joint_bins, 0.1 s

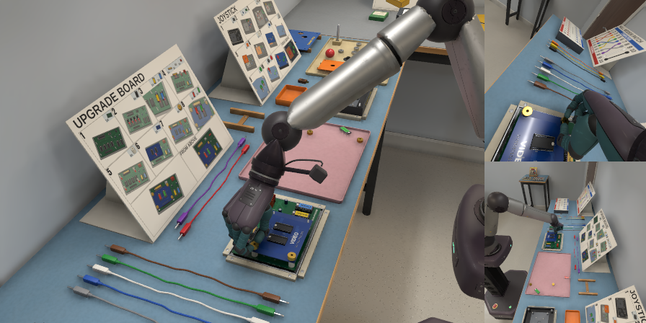R joints 8 37 37 94 14 33 -65, 524 257 30, -1 -1 -100, 29 96 -1, 3, tips 17 33 106, 18 59 108, 7 44 69, -10 40 61, -21 40 55. Torso joints 596. Base. Camera 275 859 693, 33 -75 -57, -92 -39 -3

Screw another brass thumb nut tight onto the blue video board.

106 121 105 133 126 119 158 0 128 128 128 128 128 128 128 128 127 128 128 127 128 128 127 128 128 128 128
